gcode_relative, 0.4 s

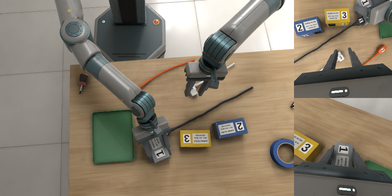R 897 188 22, 64 27 -72, 39 -92 0, 65. L 659 316 108, 24 -9 -97, 7 -99 11, 44. Camera 886 134 910, -25 0 -97, 0 100 0

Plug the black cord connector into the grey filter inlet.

T1 G91 G1 X0.0 Y0.0 Z0.0 A0.0 B0.0 C0.0 S54.6
T2 G91 G1 X-11.4 Y13.5 Z-25.1 A2.6 B8.5 C13.0 S43.9
